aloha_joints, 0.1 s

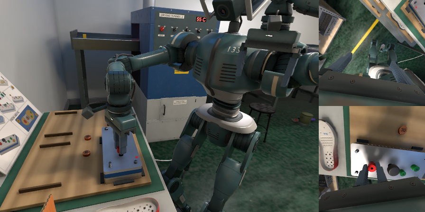R joints 78 18 -79 79 -103 95 -113, 512 -58 92, 0 0 -100, -12 -99 0, 22. L joints 122 56 -69 136 -42 106 -89, 215 193 334, 0 0 -100, 0 -100 0, 110. Torso joints 386. Base. Camera 772 347 444, -66 -63 -40, -71 70 6
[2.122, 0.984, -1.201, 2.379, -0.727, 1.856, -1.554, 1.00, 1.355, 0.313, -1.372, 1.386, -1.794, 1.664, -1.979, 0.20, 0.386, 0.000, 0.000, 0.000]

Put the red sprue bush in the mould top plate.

[2.122, 0.984, -1.201, 2.379, -0.727, 1.856, -1.554, 1.00, 1.349, 0.313, -1.376, 1.385, -1.799, 1.657, -1.980, 0.00, 0.386, 0.000, 0.000, 0.000]
